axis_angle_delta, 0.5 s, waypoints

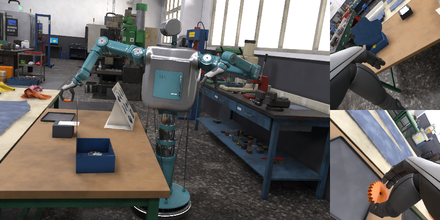R 180 -718 131, -15 -9 -98, 32 -95 3, 46, tips 15 13 124, 21 74 126, 4 74 125. L 385 300 343, 0 0 -100, -64 77 0, 96, tips 15 12 123, 21 -104 125, 4 -106 125. Base. Camera 2221 441 577, -96 -20 -20, -22 97 9

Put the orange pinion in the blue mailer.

right position: 0.0 0.0 0.0; rotation: 0.53 -0.67 0.52 0.3; gripper: 3.2; thumb: 0.0 2.0 -0.3; index: -0.1 -1.2 -0.2; middle: 0.0 -0.5 -0.1
left position: 0.0 0.0 -0.1; thumb: 0.0 0.0 0.0; index: 0.0 -0.1 0.0; middle: 0.0 0.0 0.0
base: 2.9 1.3 0.0
